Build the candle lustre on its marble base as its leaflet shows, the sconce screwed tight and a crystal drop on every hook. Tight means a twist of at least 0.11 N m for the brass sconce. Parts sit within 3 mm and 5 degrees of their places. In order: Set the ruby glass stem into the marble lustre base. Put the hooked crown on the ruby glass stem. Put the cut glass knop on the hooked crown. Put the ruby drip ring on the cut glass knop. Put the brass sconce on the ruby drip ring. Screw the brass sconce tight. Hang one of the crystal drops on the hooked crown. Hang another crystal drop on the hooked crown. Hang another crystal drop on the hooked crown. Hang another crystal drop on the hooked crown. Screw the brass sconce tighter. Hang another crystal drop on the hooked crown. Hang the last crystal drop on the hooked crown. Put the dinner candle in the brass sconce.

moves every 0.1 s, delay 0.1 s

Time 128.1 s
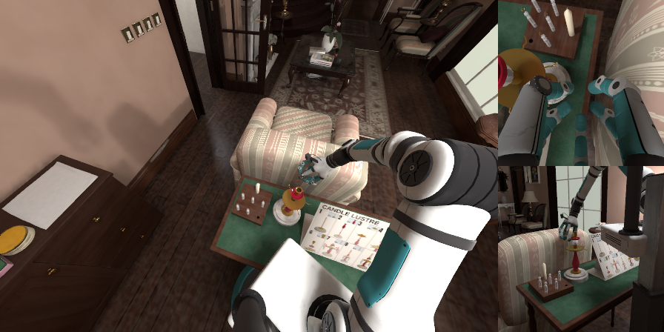C556 R569680354453588509581539543039t500470647i529490647m513518647r482525646l479493646e575555278

R472493501501518501500
R470494500500518501500
R467495498500519500500
R465495497501519500500
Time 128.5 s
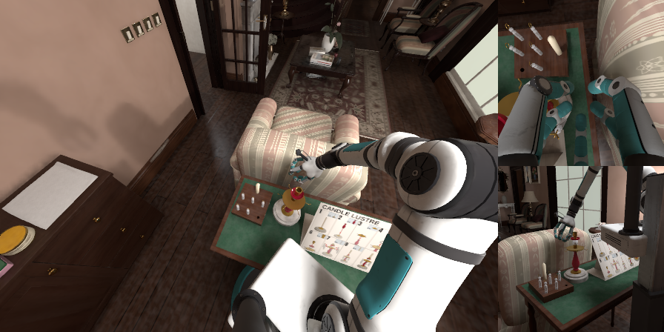C556 R555678355457587523590540516039t500470647i529490647m513518647r482525646l479493646e567548271

R465496495501518500500
R466498493500518500500
R467499490500518500500
R468500488500518499500
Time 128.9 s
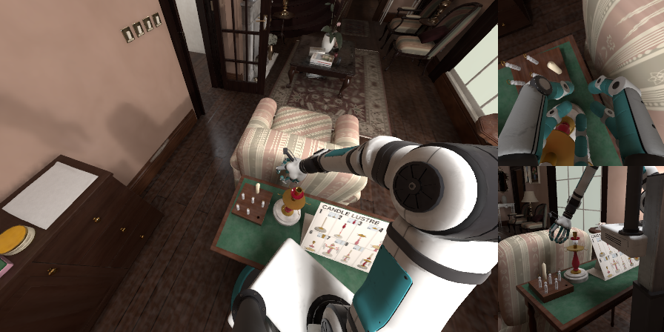C556 R542677354465587533592540493039t500470647i529490647m513518647r482525646l479493646e560544267

R469502487499519498500
R470503486499518498500
R473504486501516499500
R477505486501514499500
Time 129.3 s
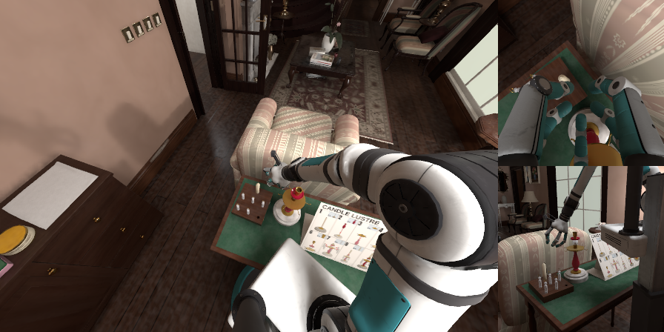C556 R529678349477588541587537468039t500470647i529490647m513518647r482525646l479493646e551541262

R478506486502514498500
R475508485503516498500
R473511484505516500500
R473513484507515502500
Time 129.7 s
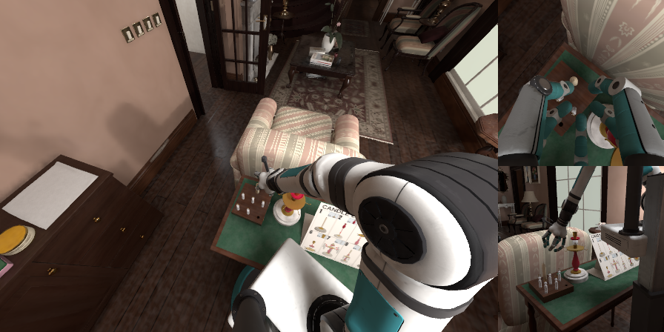C556 R519681344490588547578537450039t500470647i529490647m513518647r482525646l479493646e543541260

R471514484508515503500
R472515482508516504500
R475518481508517504500
R479519480508517503500
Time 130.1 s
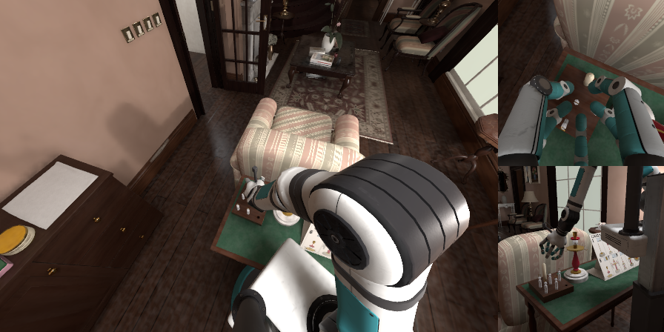C556 R508687337499582558564545438039t500470647i529490647m513518647r482525646l479493646e532545262

R484519479507517502500
R489518477507517501500
R493518477507516499500
R497515479506515498500
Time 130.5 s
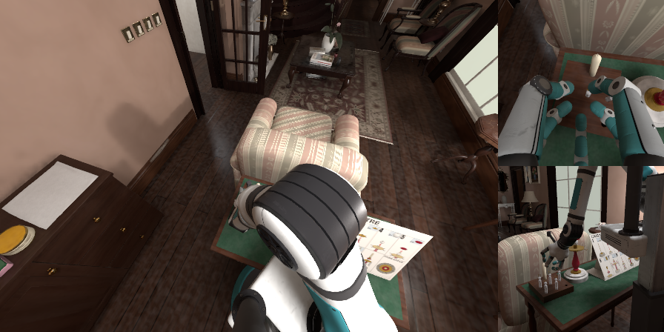C556 R501695328512575565545554429039t500470647i529490647m513518647r482525646l479493646e517552262

R500511482504513498500
R502506488502507498500
R502502496501502499500
hold
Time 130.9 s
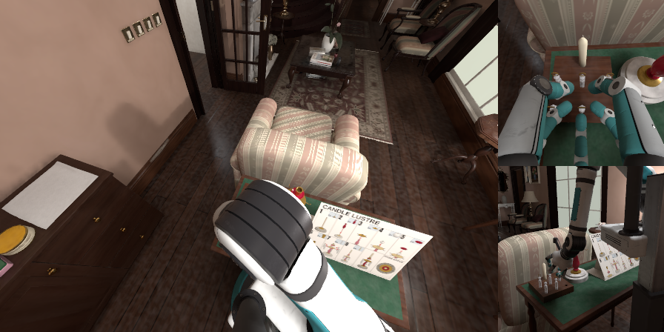C556 R500700321526570567534558426039t500470647i529490647m513518647r482525646l479493646e507559261

hold
hold
hold
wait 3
R501508500
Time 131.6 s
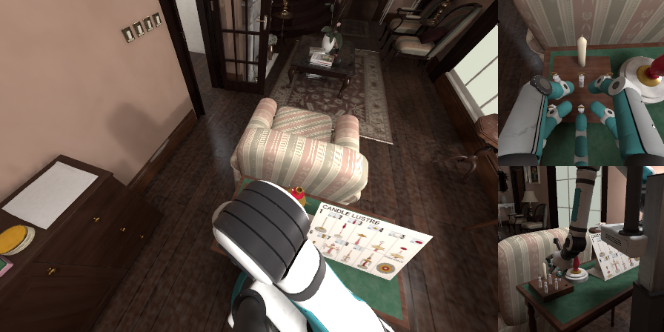C556 R500701321527570567533558426039t500470647i529490647m513518647r482525646l479493646e506559261

R501518500500501500500
R501527500
R501530500
R501528500
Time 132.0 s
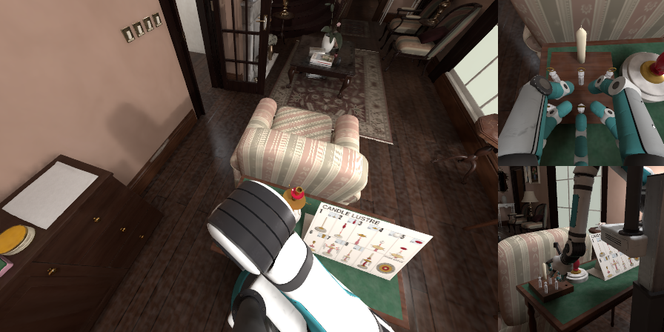C556 R501710321527570566533558426039t500470647i529490647m513518647r482525646l479493646e501568266

R501524500
R501519499
R501513499
R501507499
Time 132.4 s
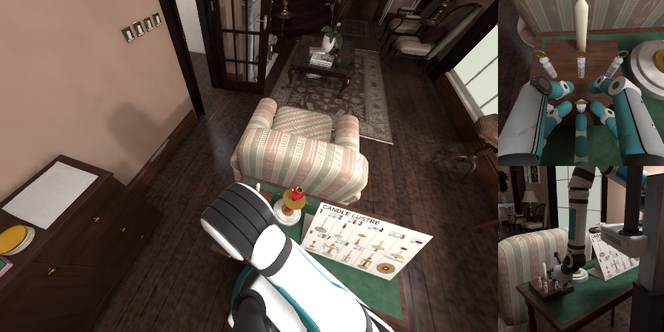C556 R501719321527569567533558426039t500470647i529490647m513518647r482525646l479493646e497575268

hold
hold
hold
Rm496495500l506502500
hold
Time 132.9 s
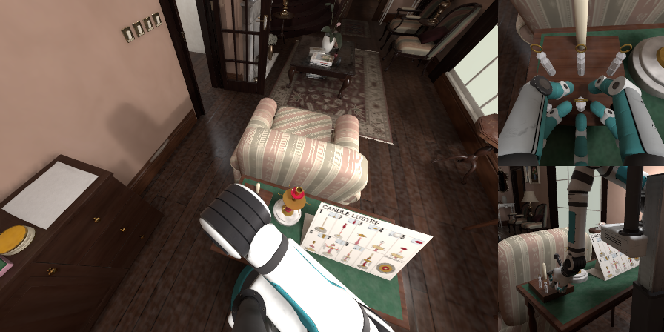C556 R501721321527570567533558426039t500470647i529490647m513518647r482525646l479493646e497576269

Rm496495500l506502500
Rm496495500l506502500
hold
hold
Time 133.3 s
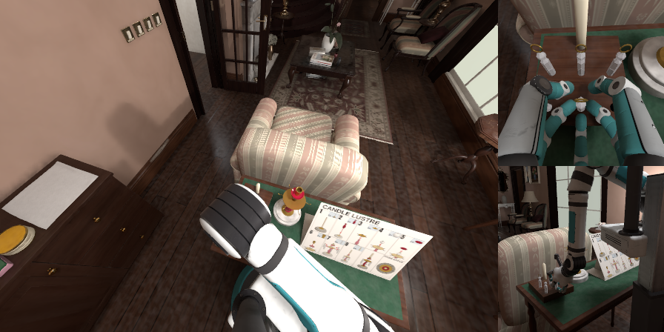C556 R501721321527570567533558426034t500470647i529490647m508512647r482525646l486495647e497576269

Rm499497499
Rm498496498l504502499
Rm497495497l505503498
Rm496495496l506503497
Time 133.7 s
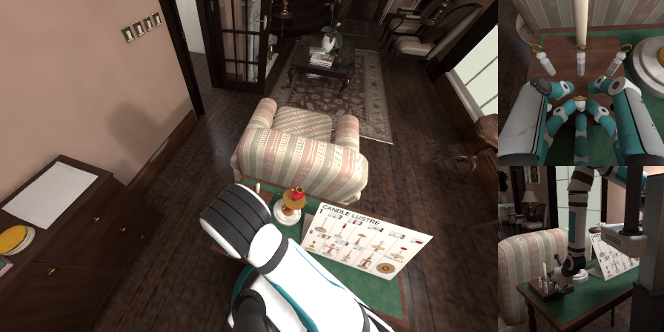C556 R501721321527570567533558426033t500470647i529490647m508510647r482525646l488496648e497576269

Rm495494495l506504496
Rm494494495
R501497500
R501489500
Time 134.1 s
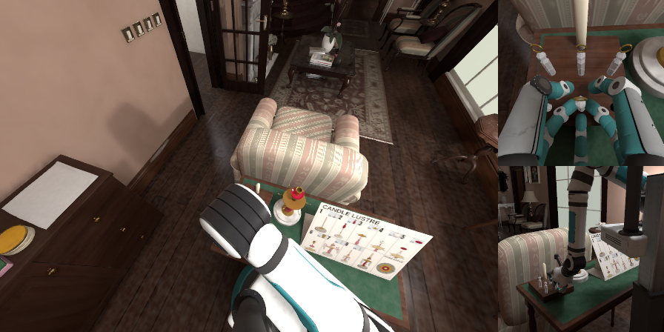C556 R501721321527570567533558426033t500470647i529490647m508510646r482525646l488496647e497576269

R501479499
R501470500499498499500
R502466500498495498500
R502471501497490497500
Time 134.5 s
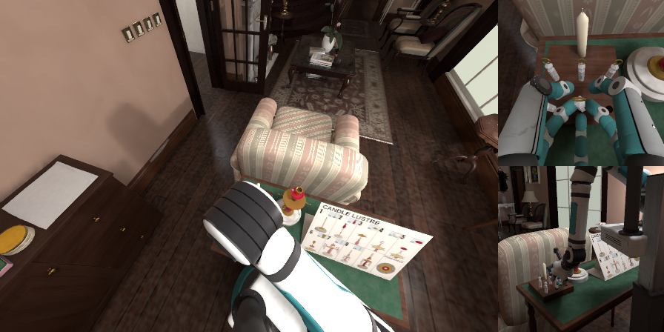C556 R501711321526570566535557426033t500470647i529490647m508510646r482525646l488496647e500569266

R502481501495485495500
R503486502494483494500
R503488502494483495500
R503488502494484495500
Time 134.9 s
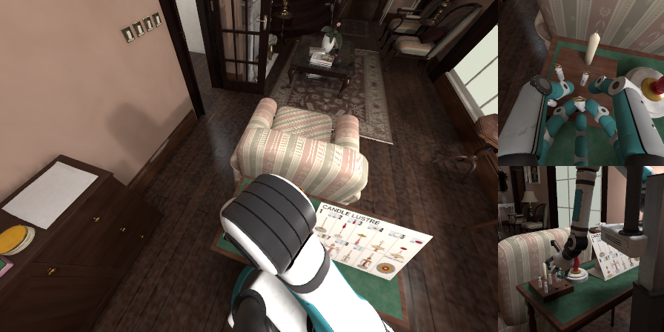C556 R501703322517573566555548432033t500470647i529490647m508510646r482525646l488496647e509559264

R503488502495483495500
R504488503495483495500
R504489503495483495500
R504490504495484495500
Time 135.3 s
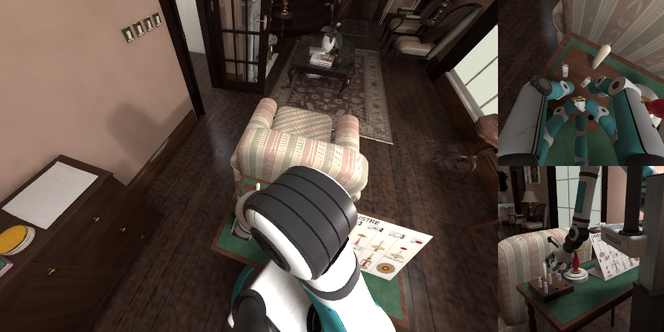C556 R502698323506578563574538445033t500470647i529490647m508510646r482525646l488496647e517552263

R504492503496486495500
R503495502498492497500
hold
hold
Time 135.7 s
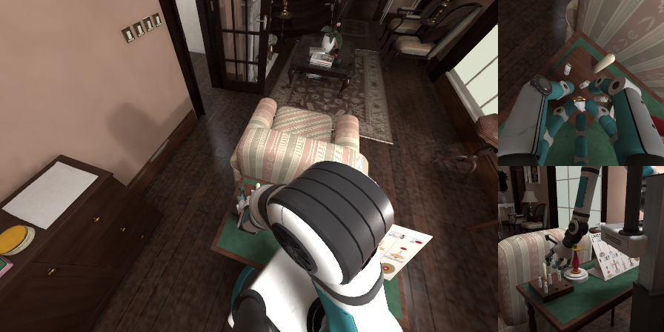C556 R502696324501581559584531456033t500470647i529490647m508510646r482525646l488496647e523549262

hold
R502495501498493498500
R504492504496486496500
R506490507496483495500
R506491508496482495500
